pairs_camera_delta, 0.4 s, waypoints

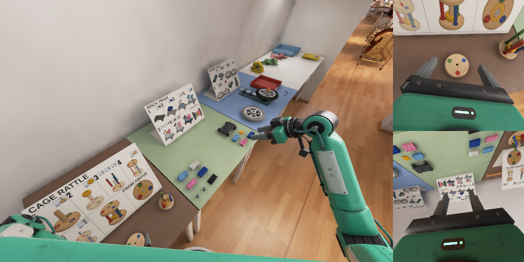R 252 10 605, -54 14 83, -67 52 -53, 50. L -255 464 591, -37 5 93, 85 -37 36, 104. Base. Camera 1603, 0 -70 -71

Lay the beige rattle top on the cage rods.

R: position x=+0 y=+0 z=+0 rotation rx=-0.1 ry=+0.1 rz=+0.0 | L: position x=-10 y=+18 z=+38 rotation rx=-0.5 ry=-0.1 rz=+0.0
